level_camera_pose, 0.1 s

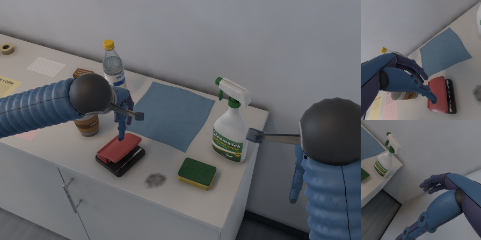R 211 579 404, 0 100 0, 41 0 91, 116, tips 15 -27 139, 23 111 142, 6 111 142, -11 111 137. L -163 755 659, 0 100 0, -15 0 -99, 37, tips 15 -12 144, 23 -64 142, 6 -65 142, -10 -65 137. Camera 917, -1 74 67, 100 2 0
R553645351500600500541500591116t500500500i500500500m500500500r500500500 L459689415500600500485500401037t500500500i500500500m500500500r500500500

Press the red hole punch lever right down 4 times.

L459689415500600500485500401028t499495500i500505500m500505500r500505500
